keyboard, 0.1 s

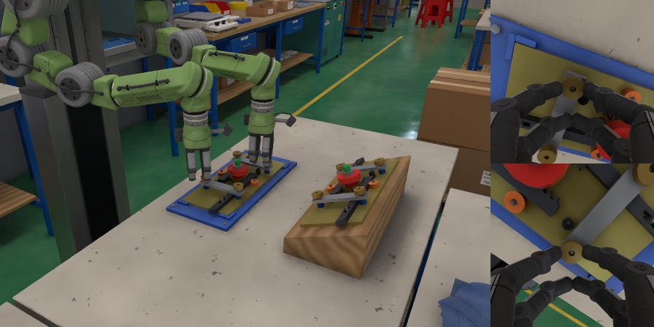R -120 540 994, 0 100 0, 21 0 -98, 18, tips 18 -17 146, 18 17 146, -18 7 142, -18 -6 142. L 46 541 1090, 0 100 0, -21 0 -98, 18, tips 19 17 146, 18 -17 146, -18 -6 142, -18 6 142. Base. Camera 598, 0 45 89, 100 0 0

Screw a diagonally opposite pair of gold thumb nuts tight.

R> x16 middle 0 1 2 ring 0 -1 2 L> x16 middle 0 -1 2 ring 0 1 2
